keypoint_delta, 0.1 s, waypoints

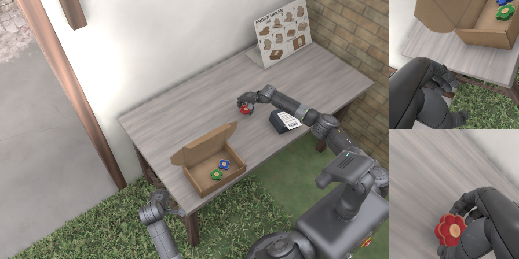R 233 1329 1081, 0 100 0, -68 0 73, 56, tips 16 10 124, 21 78 125, 4 84 125, -13 76 121, -28 90 109. L -161 1243 498, 0 100 0, -7 0 -100, 40, tips 15 -19 124, 21 -74 125, 4 -74 126, -12 -75 121, -28 -77 109. Base. Camera 2153, -3 81 58, 100 3 0

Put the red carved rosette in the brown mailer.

R503496491490501512508501490t500512499i500493499m500496500r500498500l500500500 L499500500501500496503500505t500501500i500500500m500500500r500501500l500499500 B500500500
